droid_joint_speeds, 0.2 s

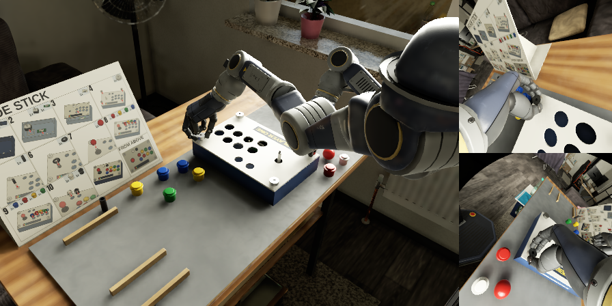R joints -32 16 45 96 27 -114 -92, 359 -130 83, 1 0 -100, -2 100 0, 15, tips 17 31 124, 23 63 125, 5 60 124, -10 41 60, -21 40 54. L joints -31 59 15 24 -49 -75 81, 622 31 80, 0 0 -100, -65 -76 0, 16, tips 14 -31 124, 24 -61 125, 7 -64 125, -10 -40 60, -21 -40 54. Torso joints 684. Base. Camera -35 630 715, 53 -58 -62, -73 -68 2

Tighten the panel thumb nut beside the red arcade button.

[-0.14, -0.22, 0.07, 0.23, 0.15, 0.29, 0.43, 1.00, -0.009, -0.026, 0.015, 0.007, 0.020, 0.010, 0.000, 0.017, 0.010, 0.000, 0.005, -0.005, -0.002, -0.001, -0.007, -0.04, -0.31, 0.01, 0.60, 0.17, 0.16, -0.63, 1.00, 0.000, 0.000, 0.000, 0.000, 0.006, 0.002, 0.000, 0.000, 0.000, 0.000, 0.000, 0.000, 0.000, -0.003, -0.006, -0.001, 0.000, 0.000, 0.00]
